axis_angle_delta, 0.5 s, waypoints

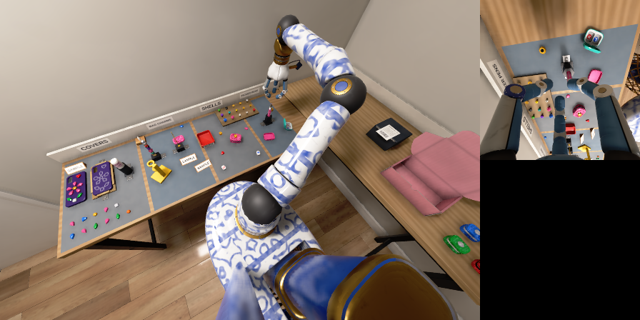R 446 -371 1012, 1 0 -100, -71 71 -1, 27, tips 0 -22 146, 19 11 146, -19 10 146. Base. Camera -5 115 1511, 41 -27 -87, -55 -84 0

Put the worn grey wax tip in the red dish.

position: -2.0 2.2 -3.6; rotation: 0.60 0.44 0.67 0.6; gripper: 2.8; thumb: 0.0 -0.1 0.0; index: 0.0 0.0 0.0; middle: 0.1 0.0 0.0
base: 0.0 0.0 0.0
